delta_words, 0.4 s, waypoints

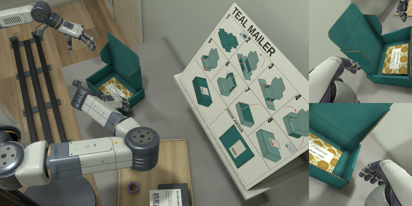R -173 989 620, 0 100 0, 80 0 60, 79, tips 15 0 124, 21 94 125, 4 94 125, -13 95 122, -27 92 108. L -338 917 920, 18 98 -3, -98 18 13, 96, tips 15 12 123, 23 -105 124, 6 -106 126, -10 -41 66, -21 -39 60. Base. Camera 1096, 0 83 55, 100 0 0

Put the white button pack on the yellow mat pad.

R right 79 down 10 near 145 cw 25 open 1t500499500i500500500m500500500r500500500l499503498 L right 1 tipaway 0t500500500i500500500m501500500l500500500
